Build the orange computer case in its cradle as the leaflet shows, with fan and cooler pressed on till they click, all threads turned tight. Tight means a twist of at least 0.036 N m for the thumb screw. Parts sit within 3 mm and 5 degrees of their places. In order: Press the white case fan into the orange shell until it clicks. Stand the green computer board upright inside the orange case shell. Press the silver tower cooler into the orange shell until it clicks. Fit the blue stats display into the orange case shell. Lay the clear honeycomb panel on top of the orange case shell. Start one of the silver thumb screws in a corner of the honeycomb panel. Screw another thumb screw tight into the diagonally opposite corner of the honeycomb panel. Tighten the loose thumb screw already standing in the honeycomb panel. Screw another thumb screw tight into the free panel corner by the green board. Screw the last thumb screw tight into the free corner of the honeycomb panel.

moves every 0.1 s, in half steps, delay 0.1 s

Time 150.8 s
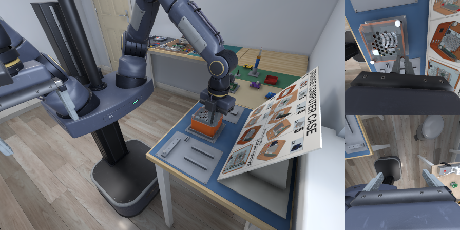C539 R436557309500600500438500421110e375474351 L538604365500600500560500420011e490496403

L501504502500626500500
L501502502500624500500
L501504502500626500500
L499504502500628500500
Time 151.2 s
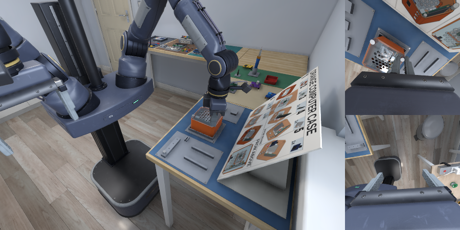C539 R436557309500600500438500421110e375474351 L538604365500600500476500403011e497496410

L499504502500624500500
L501504502500626500500
L501502502500626500500
L501502502500624500500
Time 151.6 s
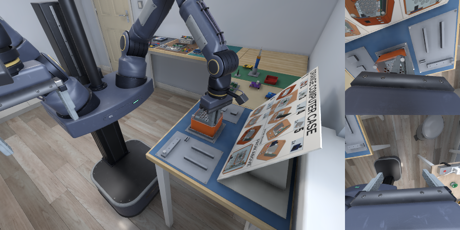C539 R436557309500600500438500421110e375474351 L538604365500600500410500457011e504496416

L501504502500624500500
L501504502500626500500
L501504502500626500500
L501504502500624500500
